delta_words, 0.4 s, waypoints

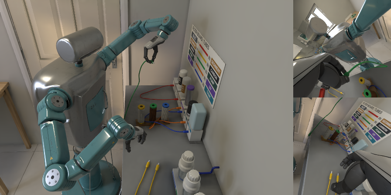R -29 742 657, 0 100 -1, 65 1 76, 58, tips 15 10 124, 21 83 125, 4 83 125. L 42 511 1077, 4 100 -9, 91 0 42, 7, tips 18 -35 124, 20 -59 125, 3 -56 124. Base. Camera 928, 2 58 81, 100 -3 0

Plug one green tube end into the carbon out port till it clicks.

R down 1 near 4 tipaway 0 open 1t500500500i500500500m500500500 L right 1 near 5 tipaway 0 close 7t502464481i500525487m502512494 B500498499
